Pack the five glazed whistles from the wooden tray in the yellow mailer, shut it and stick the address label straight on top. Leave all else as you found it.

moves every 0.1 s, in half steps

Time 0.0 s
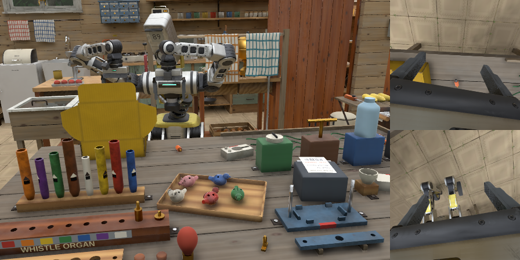C518 R406577629500600500400500508110e353534676 L468577603500600500600500492110e533534634

hold
R500496500 L500496500
R500486500e500486500 L500486500e500486500
R500472500e500470500 L500472500e500470500
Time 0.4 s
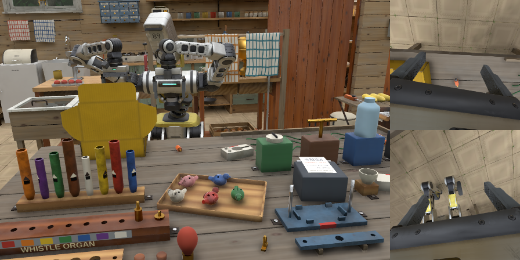C518 R406574629500600500400500508110e353533676 L468575603500600500600500492110e533533634

R500458500e500460500 L500458500e500460500
R500450500e502456501 L500450500e499456502
R500450500e502456501 L500450500e499456502
R500456500e500458500 L499456502e500458500
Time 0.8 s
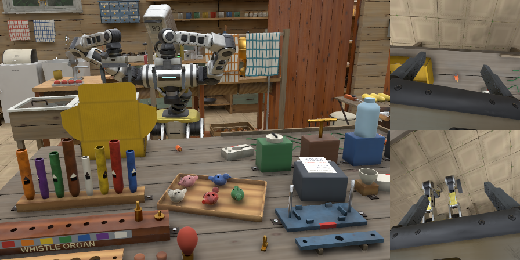C518 R406564629500600500400500508110e353524676 L468565603500600500600500492110e533524634

R500458500e500458500 L500458500e500458500
R500458500e500458500 L500458500e500458500
R500458500e500460500 L500458500e500458500
R500460500e500460500 L500460500e500460500
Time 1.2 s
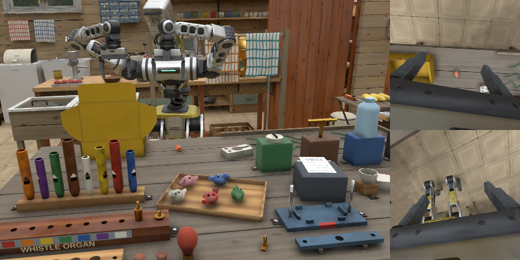C518 R406556629500600500400500508110e353515676 L468557604500600500600500492110e532515634

R500464500e500460500 L500464500e500460500
R500462500e500460500 L500462500e500460500
R500460500e500460500 L500460500e500460500
R500462500e500460500 L500460500e500460500
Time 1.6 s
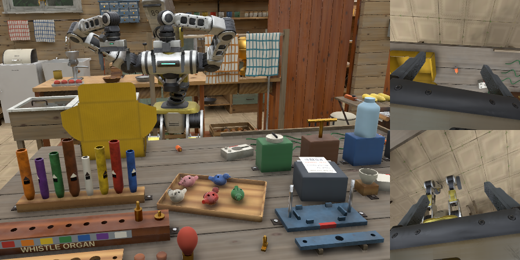C518 R406546629500600500400500508110e353506676 L468547604500600500600500492110e533506634

R500468500e498462499 L500468500e501464498
R500482500e496472498 L500482500e504474497
hold
hold
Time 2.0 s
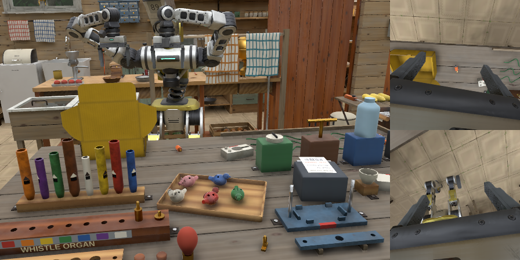C518 R406543629500600500400500507110e352500676 L468544604500600500600500492110e533500634

hold
hold
hold
R500498500 B502500503
B508500511
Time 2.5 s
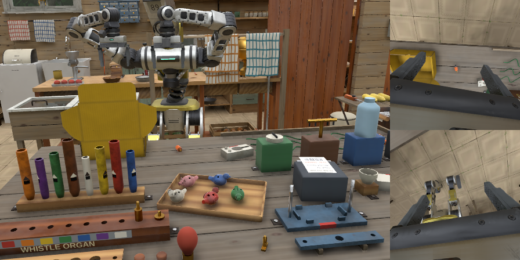C518 R407543629500600500400500507110e353500675 L469544603500600500600500493110e533500634

B516500524
B526501538
L504502497 B534502550
R504500497 B541502560
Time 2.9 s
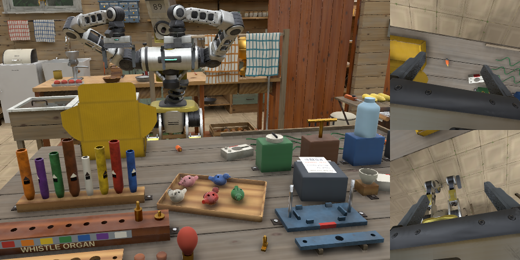C518 R415543613500600500400500497110e357500654 L480544594500600500600500503110e541500631

R504500497 B546503567
L501500498 B550503572
B551503575
B551503575
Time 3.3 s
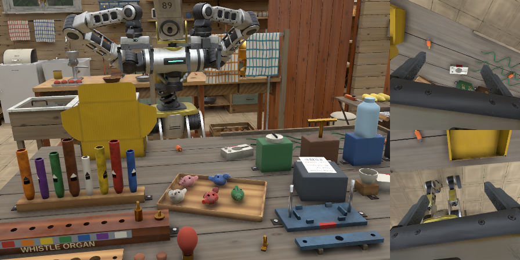C518 R438543584500600500403500476110e372500611 L505544579500600500597500524110e557500628

B548504572
B545503566
B540502558
B533502548
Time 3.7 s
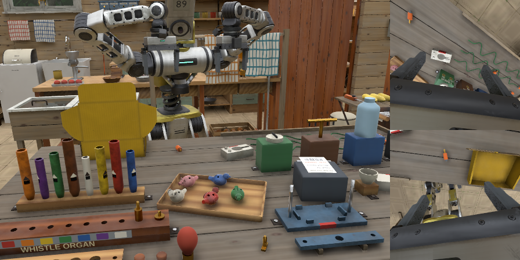C518 R467543559500600500411500455110e395500575 L534544569500600500589500545110e572500629

B524501537
B516501524
B507500510
R496500500 L496498500 B501500498
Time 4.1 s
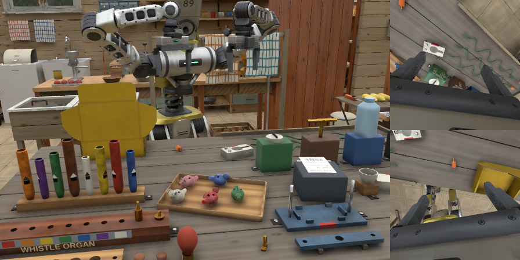C518 R477543554500600500413500450110e406500562 L542544568500600500587500550110e578500630

L496498500 B499500488
B500500479
B500500471
R498500499 B500500463
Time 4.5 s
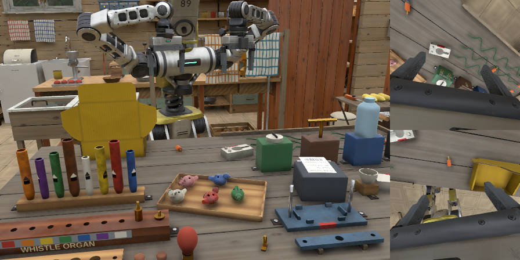C518 R469543555500600500410500456110e400500566 L536544564500600500590500544110e576500624

B500500455
L498500499 B501500448
B501500441
R500500500 L498500499 B500500435
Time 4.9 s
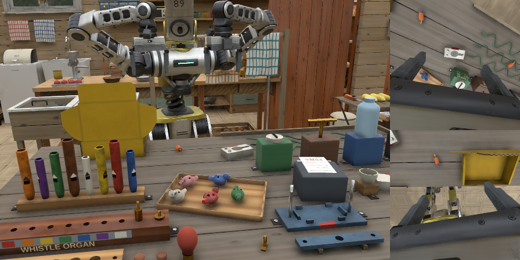C518 R455543557500600500405500469110e387500579 L522544556500600500595500531110e570500609

B500500430
B500500426
R500500500 B500500422
B500500420
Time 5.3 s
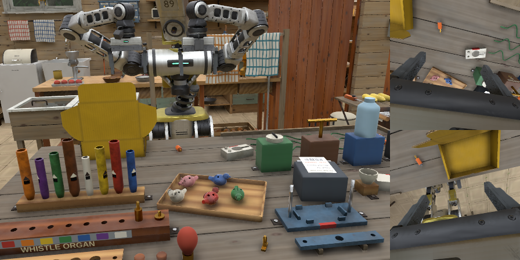C518 R434543564500600500400500491110e373500601 L499544549500600500600500509110e558500590

B500500418
B500500417
B500500417
B500500419
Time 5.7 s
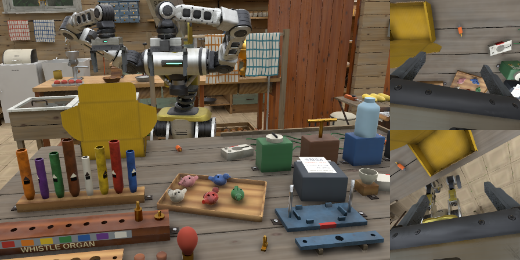C518 R410543580500600500402500519110e363501629 L469544547500600500598500481110e539500572

B500500422
L500500500 B500500425
B500500428
B500500433
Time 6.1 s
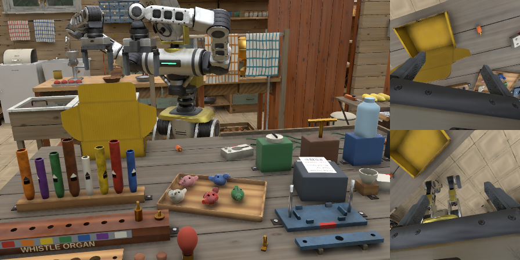C518 R395543597500600500408500540110e360501656 L445544552500600500592500460110e518500561

B500500439
B500500446
B500500453
B500500461
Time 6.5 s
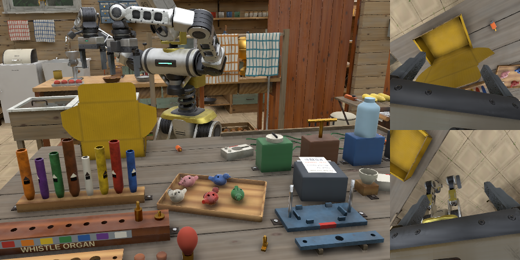C518 R387543611500600500416500554110e362501675 L429544558500600500584500446110e502500555

L503500499 B500500468
R501500498 B500500477
B500500486
R501500498 L501500498 B500500494
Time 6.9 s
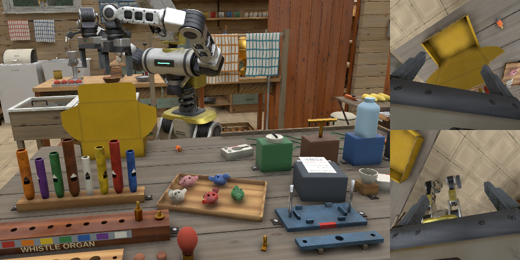C518 R385543616500600500419500559110e363500684 L424544561500600500581500441110e495500553

hold
hold
hold
hold
L516506494500498500494
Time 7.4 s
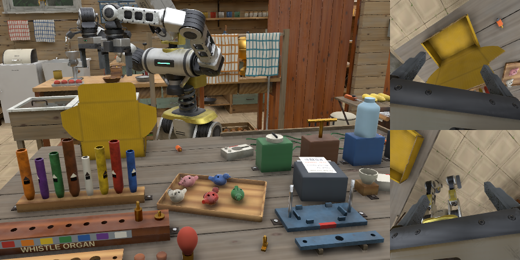C518 R385543616500600500419500559110e364500684 L424544561500600500581500441110e495500553

L536512489499496502480
L566520478497494501500
L587526471497492501486
L598530467496492503500e603518479
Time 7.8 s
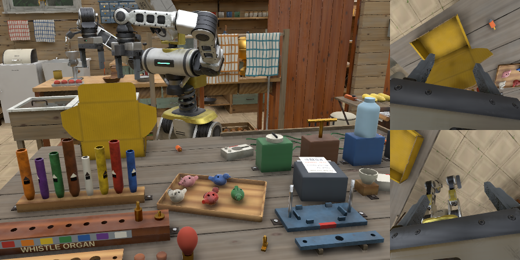C518 R385543616500600500419500559110e364500684 L434547558499600498583500444077e508503549

L601530466496492503489e606522487
L596530462497490501500e601528493
L591532455497488501493
L584530445495490502500
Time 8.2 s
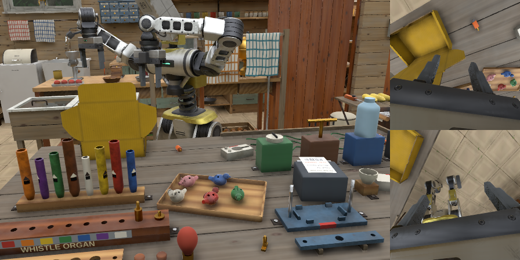C518 R385543616500600500419500559110e364501684 L455554550497600496586500450058e531509547

L579530438495490502496
L573532431495488502500
L569534426496488500500e563536512
L565532420494488499500
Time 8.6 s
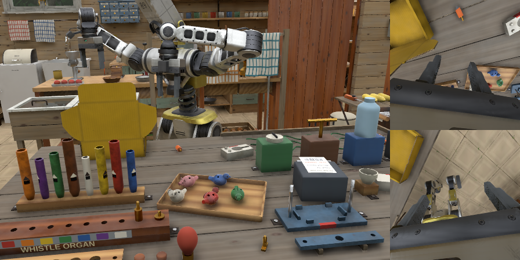C518 R385543616500600500419500559110e364500684 L474562534496600492591500458054e547519548

L561530414493486501500
L559534409492486503500
L556534407492486503500
L553532408490486502500
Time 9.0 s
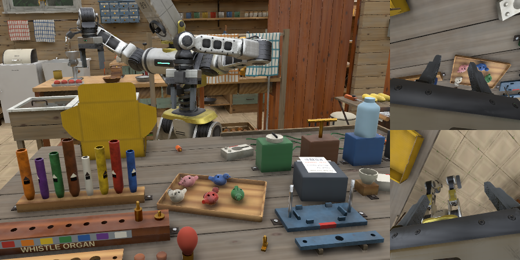C518 R385543616500600500419500559110e363500684 L487569515495599486595500468054e555526551

L550532406490486502500
L548536405488486503500e509508504
L548538405488486503500e504506502
L544534404486484502500
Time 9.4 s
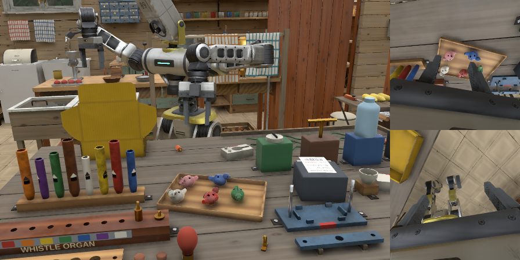C518 R385543616500600500419500559110e364500684 L497576495495597478597500478054e557529551

L542536403486484502500
L544540404486486502500
L545542406488486503500
L547544412490488502500
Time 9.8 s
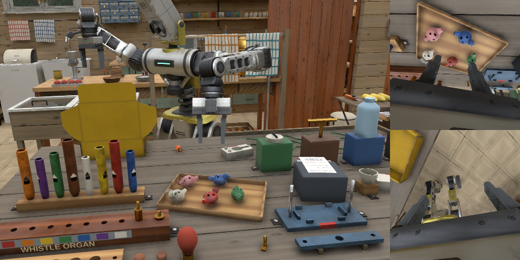C518 R385543616500600500419500559110e364501684 L506584477497595470599499487054e553531549

L551548418490490502500
L554552424493492501500
L555552431496494500500
L543540447497496501500
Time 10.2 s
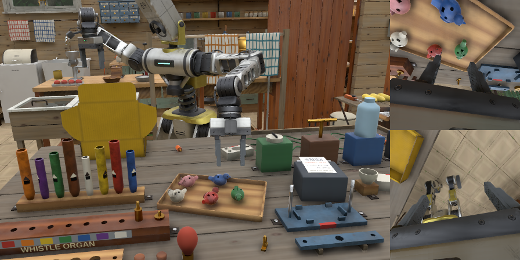C518 R385543616500600500419500559110e364501684 L520596458499594465600499495054e546536544

L525526466
L510512483
hold
hold
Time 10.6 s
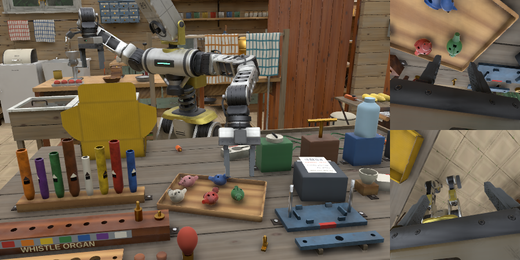C518 R385543616500600500419500559110e364501684 L524600453499594465600500496054e541539542

hold
L496510494494496499500
L494522490487496500500
L493542492488498501500
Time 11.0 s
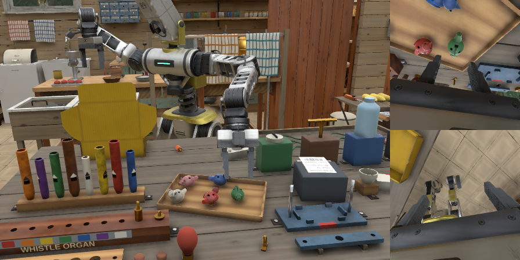C518 R385543616500600500419500559110e364501684 L523601453499592461600500497054e542539543

L496558494491498500500
L495556496
L498544499
L500528500
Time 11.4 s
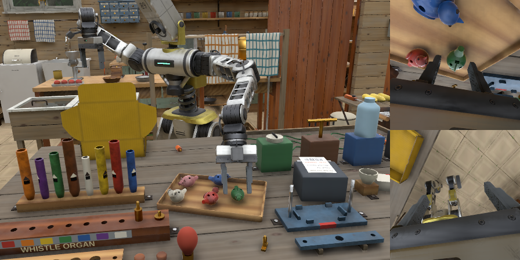C518 R385543616500600500419500559110e364501684 L522612451500590457600500499054e541544542

L500516500
L500508500
hold
hold
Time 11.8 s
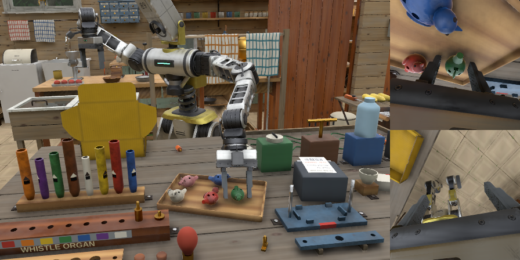C518 R385543616500600500419500559110e364501684 L523616451500590457600500498054e540545542

L500498500499500502495
hold
L500498500500500500495
hold
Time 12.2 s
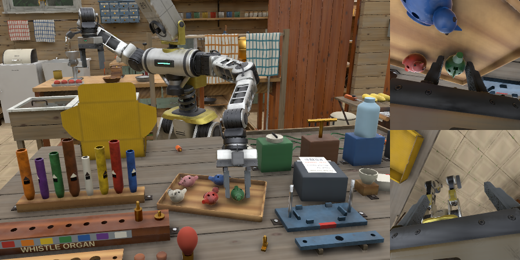C518 R385543616500600500419500559110e364501684 L523615451499590456600500498044e541545542

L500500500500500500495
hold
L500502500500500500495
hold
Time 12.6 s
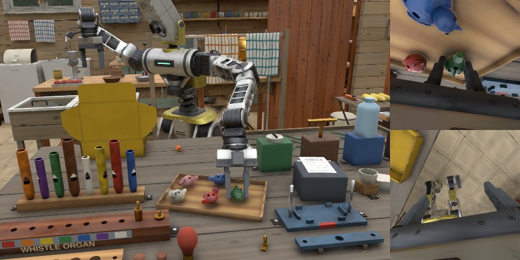C518 R385543616500600500419500559110e364501684 L523615451499590456600500498037e541545542

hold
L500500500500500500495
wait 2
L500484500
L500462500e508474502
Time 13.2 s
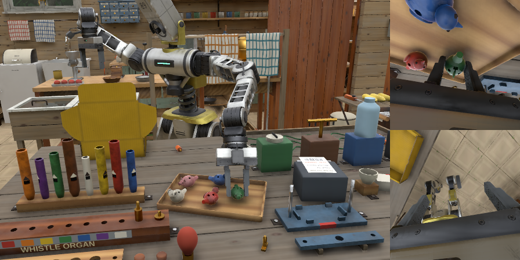C518 R385543616500600500419500559110e364501684 L522613451499590456600500498037e541544542

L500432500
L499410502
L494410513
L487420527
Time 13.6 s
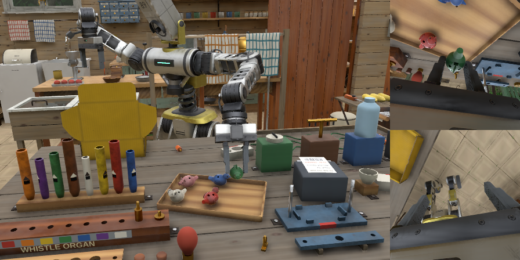C518 R385543616500600500419500559110e363500684 L522597452499590456600500498037e545536544

L480442546503498499500
L471462561504498500500
L460482578506498501500
L456494592506498501500
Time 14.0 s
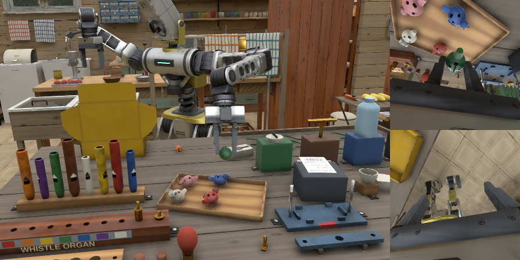C518 R385543616500600500419500559110e363500684 L514588468500591459600500500037e554533549

L453500597506498501500
L451502596506498501500
L451502598507498499500
L452502599507498499500
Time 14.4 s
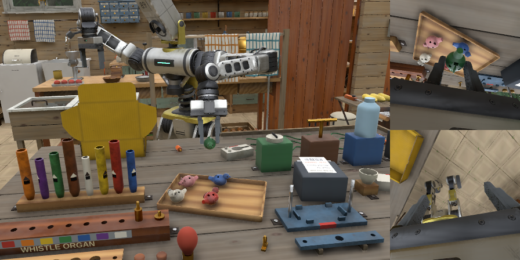C518 R385543616500600500419500559110e363500684 L504588489501592462600500501037e561534553

L452502599506498501500
L451504598506498501500e503490504
L451504598506498501500
L451500598506498501500
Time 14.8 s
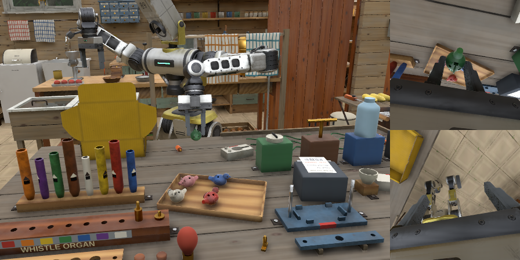C518 R385543616500600500419500559110e364500684 L494588510501594465600500503037e562533554

L452502599509498500500
L451502598509498500500
L451500598506498501500
L451498598504498500500
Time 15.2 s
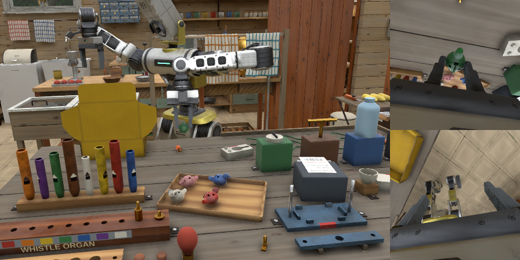C518 R385543616500600500419500559110e364500684 L485588529501595469600500505037e556530551

L451498596504498500500e444468473
L450498594e431464473
L445498582504498502500e419464474
L437498567504498502500
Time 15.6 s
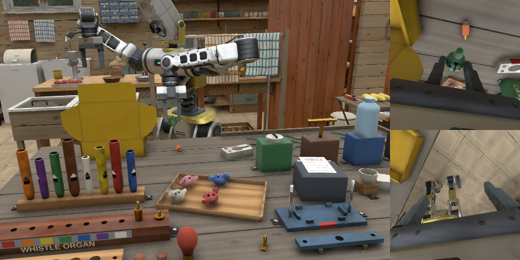C518 R385543616500600500419500559110e364500684 L474587548502596471600500506037e541523545

L426500549504498502500
L419500530
L410502512502498501500
L403502498502498501500
